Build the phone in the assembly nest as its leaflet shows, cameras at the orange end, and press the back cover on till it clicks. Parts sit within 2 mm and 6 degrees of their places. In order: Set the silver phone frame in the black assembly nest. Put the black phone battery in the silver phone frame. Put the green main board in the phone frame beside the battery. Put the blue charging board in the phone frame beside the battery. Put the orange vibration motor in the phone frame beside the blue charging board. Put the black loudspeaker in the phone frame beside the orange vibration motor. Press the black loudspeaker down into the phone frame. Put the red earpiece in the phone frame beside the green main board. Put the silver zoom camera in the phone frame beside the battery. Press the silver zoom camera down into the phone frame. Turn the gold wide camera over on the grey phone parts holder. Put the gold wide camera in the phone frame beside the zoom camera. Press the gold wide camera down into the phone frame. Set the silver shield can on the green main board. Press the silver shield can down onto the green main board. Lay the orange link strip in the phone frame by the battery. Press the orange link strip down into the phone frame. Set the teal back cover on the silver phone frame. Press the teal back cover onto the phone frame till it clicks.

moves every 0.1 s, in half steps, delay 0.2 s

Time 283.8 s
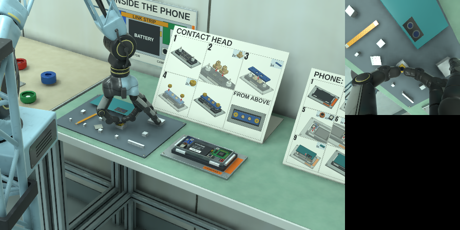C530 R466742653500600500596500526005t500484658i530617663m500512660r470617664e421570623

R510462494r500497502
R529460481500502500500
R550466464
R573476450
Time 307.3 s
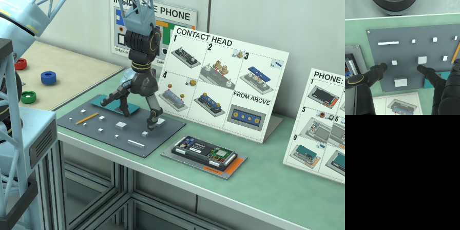C530 R478732645495600504417494556077t500448676i530625657m500549678r470625657e462560593

R407500542499420497500
R409502543500420496500
R409504543500420496500
R415506539502420496500
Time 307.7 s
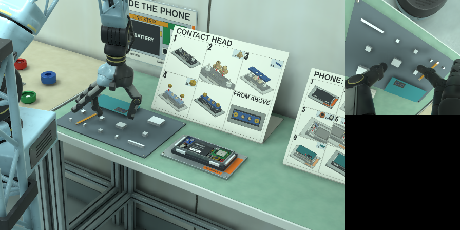C530 R458732654496600500400496500078t500448676i530625657m500549678r470625657e454560600

R429508533502422496500
R448512521501434498500
R460514519503448499500
R480512510503468499500
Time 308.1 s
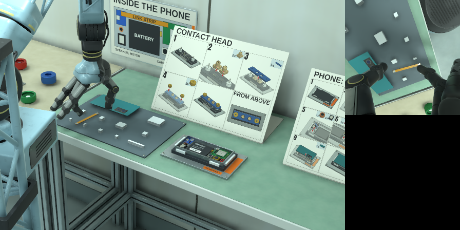C530 R441733662500600499417499445078t500448676i530625657m500549678r470625657e448562607

R489508504500482500500
R496506500
hold
hold
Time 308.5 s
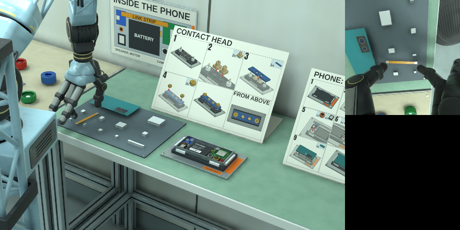C530 R436735665500600500434500425078t500448676i530625657m500549678r470625657e447565609

hold
hold
hold
hold
R501508498
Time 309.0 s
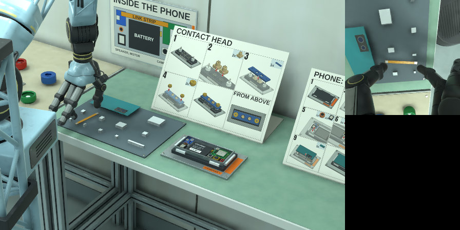C530 R435736665500600500435500424078t500448676i530625657m500549678r470625657e448566610

R502518501
R502522501
R500518500
R498512499
R499508502
